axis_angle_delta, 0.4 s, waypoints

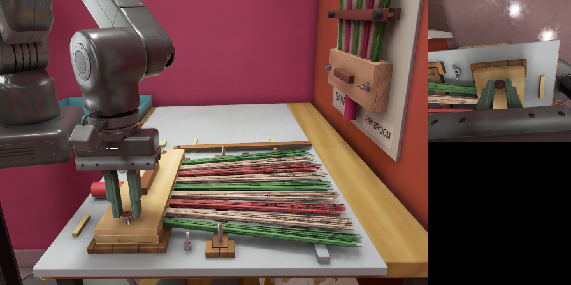R 337 -478 76, 0 0 -100, -98 19 0, 19. Base. Camera 406 -969 349, 13 93 -34, 99 -15 -4

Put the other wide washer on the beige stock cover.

position: 0.0 0.0 -0.7; rotation: -0.93 -0.36 -0.12 0.1; gripper: 0.0
base: 0.0 0.0 0.0
